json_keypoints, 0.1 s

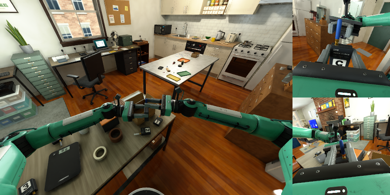R 515 -7 358, 18 98 0, 98 -18 0, 28. L 503 0 306, -1 -100 1, -100 1 0, 54. Base. Head 0 40. Camera 140 0 710, 76 0 -65, 0 -100 0
{"right": {"points": [493.6, -125.2, 357.5, 491.1, -2.9, 358.2, 538.2, -11.3, 358.0]}, "left": {"points": [504.0, 120.2, 305.4, 465.8, 0.6, 306.4, 539.9, -0.2, 306.2]}, "base": [0.0, 0.0, 0.000], "head": [-0.001, 0.698]}

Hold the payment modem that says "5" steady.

{"right": {"points": [495.1, -124.4, 367.0, 491.4, -2.4, 358.1, 538.6, -10.4, 358.1]}, "left": {"points": [503.9, 120.4, 305.5, 470.5, 0.7, 306.5, 534.9, 0.1, 306.4]}, "base": [-0.1, 0.2, 0.000], "head": [0.001, 0.698]}
